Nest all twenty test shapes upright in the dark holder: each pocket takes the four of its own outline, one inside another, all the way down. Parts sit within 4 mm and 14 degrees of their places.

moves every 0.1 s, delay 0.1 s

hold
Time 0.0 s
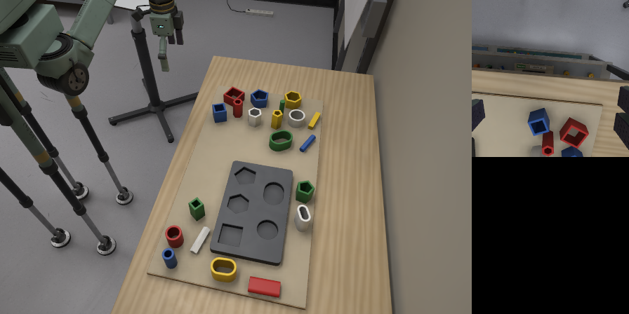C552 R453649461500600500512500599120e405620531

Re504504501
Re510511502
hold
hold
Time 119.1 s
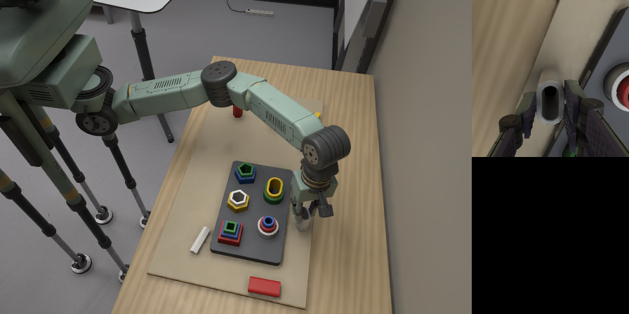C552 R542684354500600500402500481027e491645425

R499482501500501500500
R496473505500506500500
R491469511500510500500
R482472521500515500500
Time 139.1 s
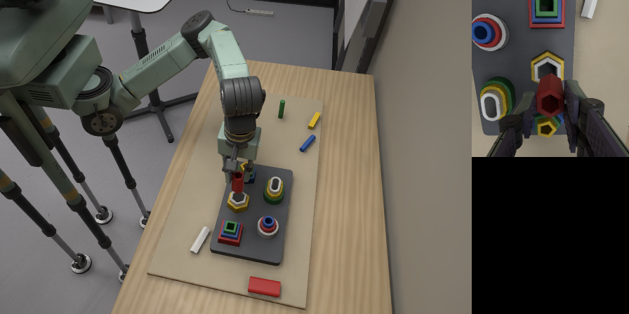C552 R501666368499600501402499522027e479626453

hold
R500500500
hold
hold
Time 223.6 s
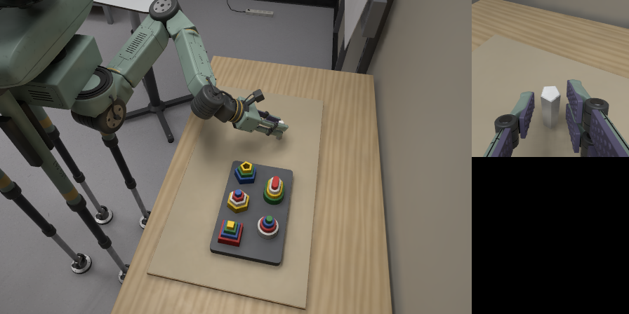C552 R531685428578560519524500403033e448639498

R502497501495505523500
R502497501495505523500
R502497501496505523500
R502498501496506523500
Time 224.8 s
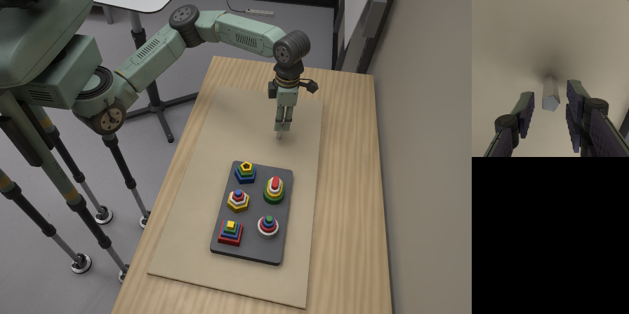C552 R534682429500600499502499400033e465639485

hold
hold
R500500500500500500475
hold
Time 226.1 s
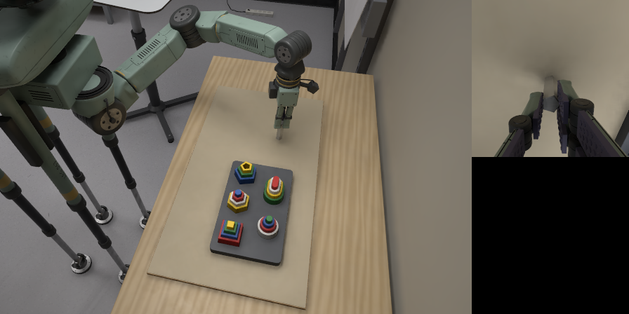C552 R534682429499600499503499400014e465639485

R498485497500501500500
R492478489500504500500
R486476479500508500500
R481478470501513500500
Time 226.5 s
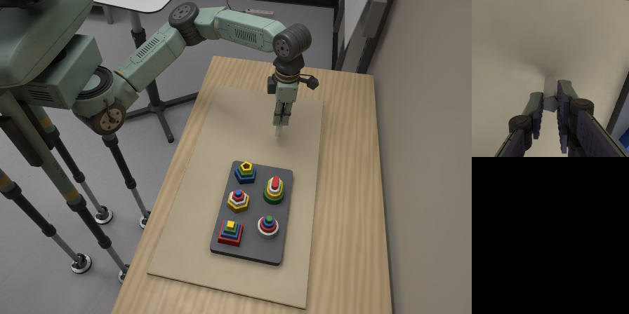C552 R532675425500600499498499400014e465637483

R477482465501516500500
R476484462500517500500
R475486461499517501500
R475487461500517501500
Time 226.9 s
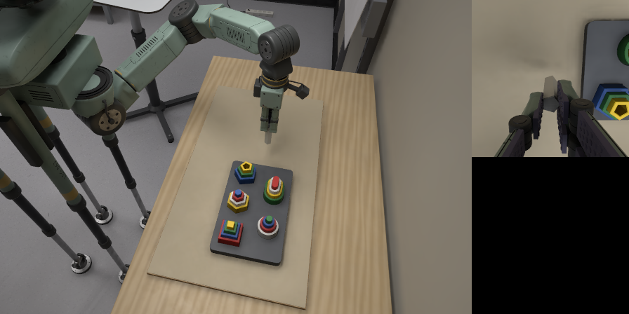C552 R521667410500600500475500403014e467632479

R476488463500516500500
R476489464500514500500
R479492468500512501500
R485498477500507501500
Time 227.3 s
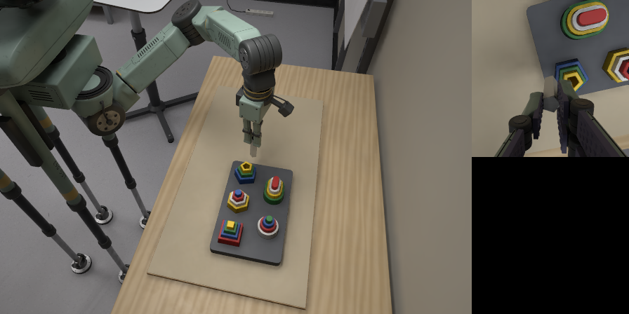C552 R511662394500600501453501412014e470628471

R492504486
R496504494499501500500
hold
hold
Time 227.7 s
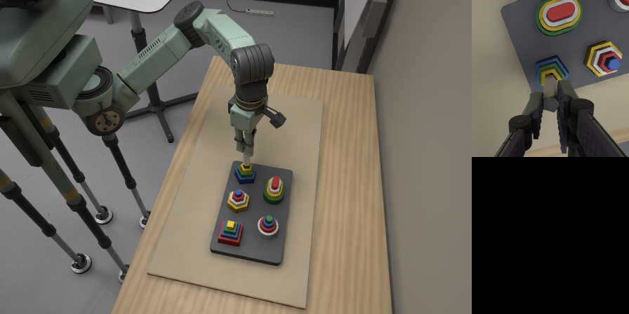C552 R507662389500600500449500414014e472627468

hold
hold
R501502500
R501504500499499501500
R500506501
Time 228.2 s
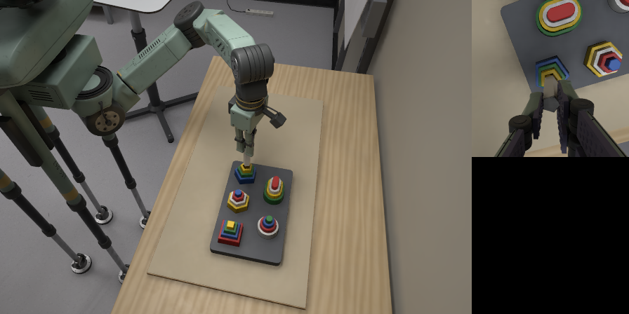C552 R507663389499600500449500414014e472628468

R500506501
R500505500
R500505500
R500506500
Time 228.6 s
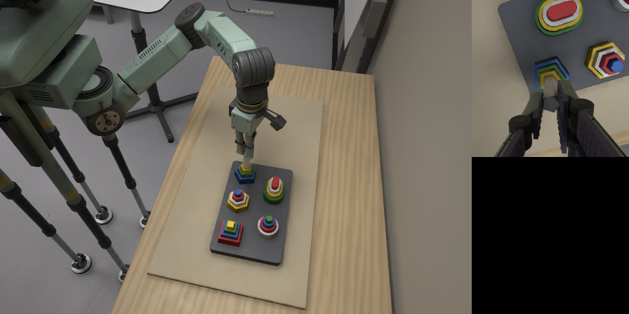C552 R507665389499600499450499414014e473629469

R500506500
R500505500
R500505500
R500506500
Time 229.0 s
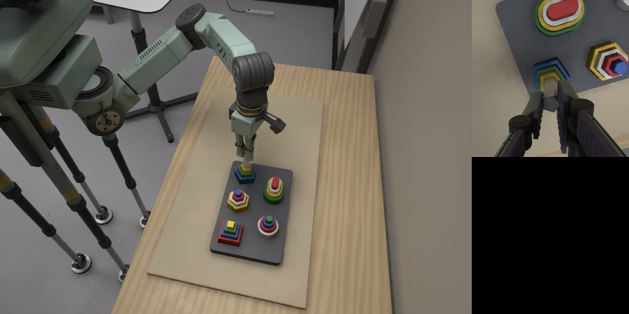C552 R507668389499600499450499414014e473630469

R500506500
R500505500
R500505500
R500506500
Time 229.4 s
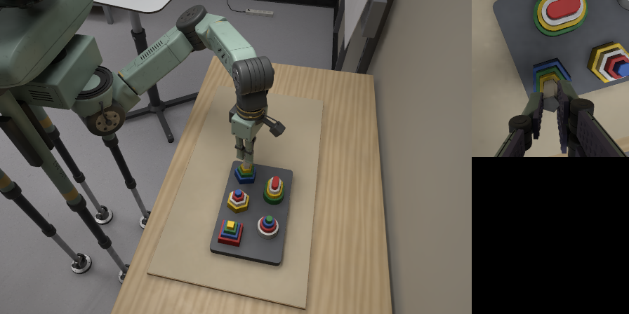C552 R507670389499600499450499414014e473631470

R500506500
R500505500
R500505500
R500506500
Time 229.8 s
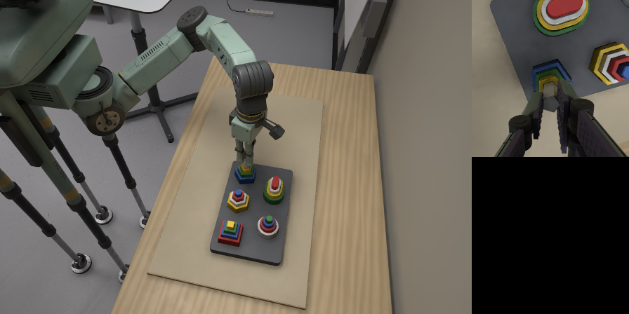C552 R507673389499600499450499414014e473633470

R500506500
R500505500
R500505500
R500506500
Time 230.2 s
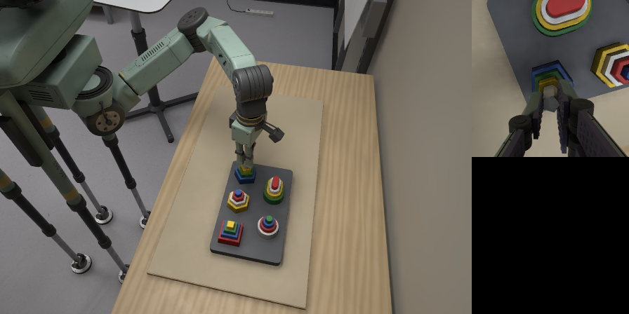C552 R507675389499600499450499414014e474633471

R500506500
R500505500
R500505500
R500506500
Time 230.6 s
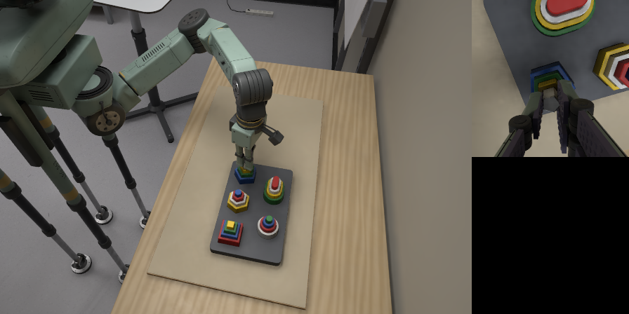C552 R507678389499600499450499414014e474635471

R500506500
R500504500
hold
hold
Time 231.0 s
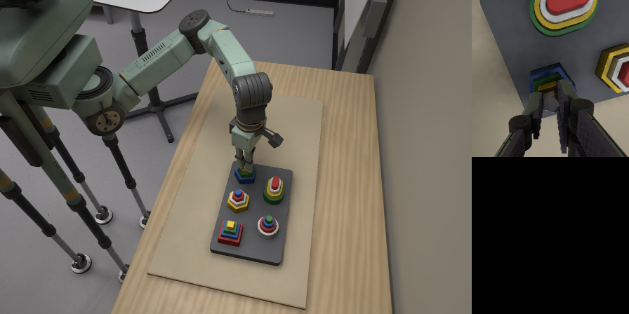C552 R507680389499600499450499414014e474636471

R500500500500500500513
hold
hold
hold
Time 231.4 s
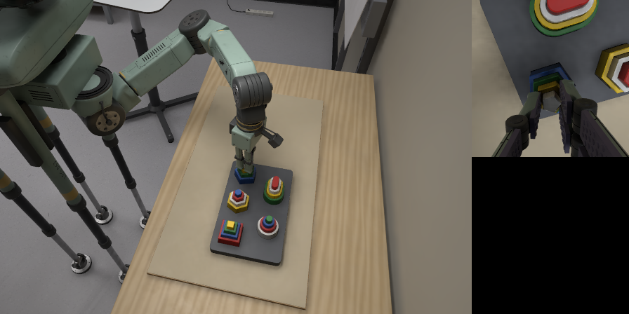C552 R507680389499600499450499414022e474636471

hold
hold
R500492500500500500540
R500483500500500500540
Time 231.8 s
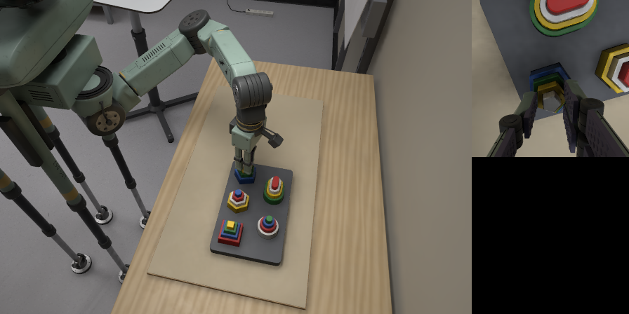C552 R507680389499600499450499414027e474636471

R502473502500500500540
R504467505500500500540
R510467513500500500540
R516472521501500500533
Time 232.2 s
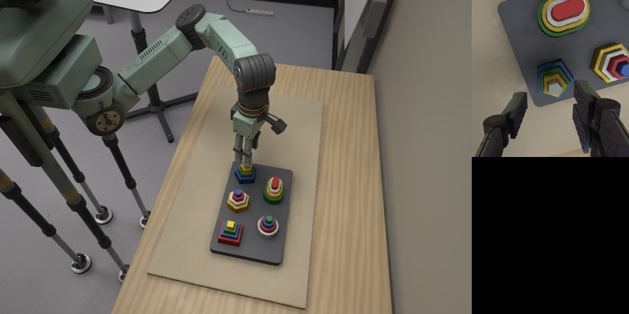C552 R509667391499600499450499414052e473631470

R521480529
R524488534500500500500
R525492535
R523494532
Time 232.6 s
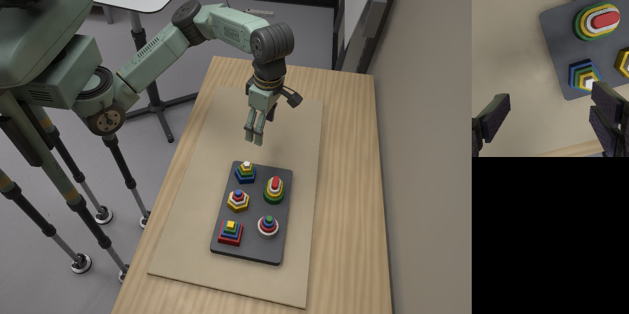C552 R518659404499600499450498414080e470629472

R517496524
R511497515
R506498507
hold
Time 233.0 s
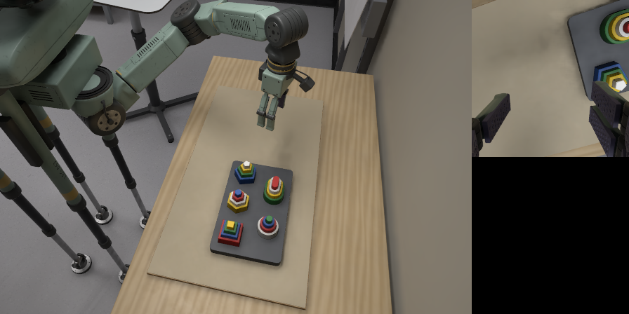C552 R525658413498600499450498414080e469630475

hold
hold
hold
hold
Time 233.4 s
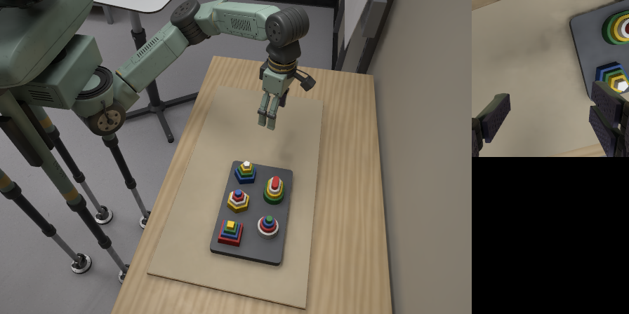C552 R525658413499600500450499414080e469630475

hold
hold
hold
hold
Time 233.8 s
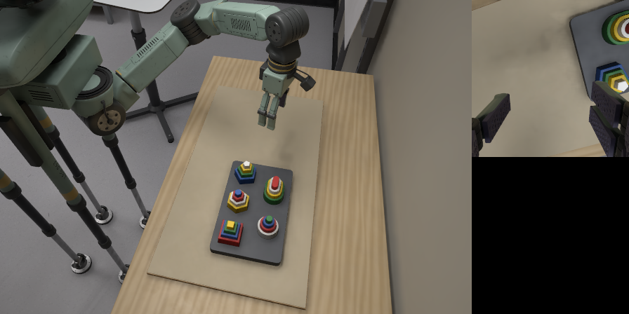C552 R525657413499600500450499414080e469630475

hold
hold
hold
hold
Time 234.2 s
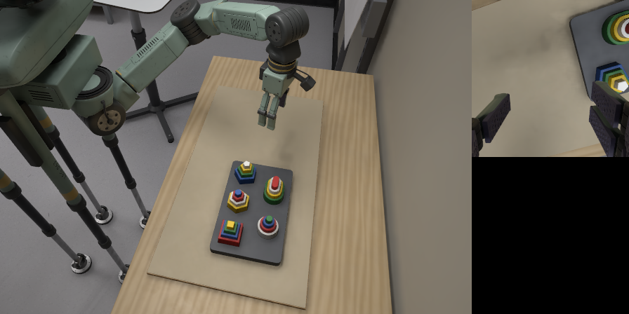C552 R525657413499600500450499414080e469630475

done
